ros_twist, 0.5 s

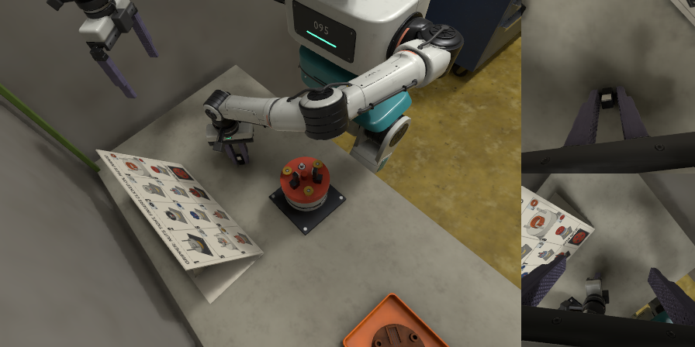R 541 -225 362, 0 0 -100, -82 -58 0, 128. L 447 -67 18, 0 0 -100, 75 -66 0, 27. Base. Camera 654 481 866, -22 -47 -86, -74 65 -16

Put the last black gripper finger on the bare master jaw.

right_twist: {linear: {x: 0.000, y: 0.000, z: 0.000}, angular: {x: 0.00, y: 0.00, z: 0.00}}
right_gripper: {position: 0.128}
left_twist: {linear: {x: 0.000, y: 0.000, z: 0.000}, angular: {x: 0.00, y: 0.00, z: 0.00}}
left_gripper: {position: 0.000}
cmd_vel: {linear: {x: 0.000, y: 0.000}, angular: {z: 0.000}}
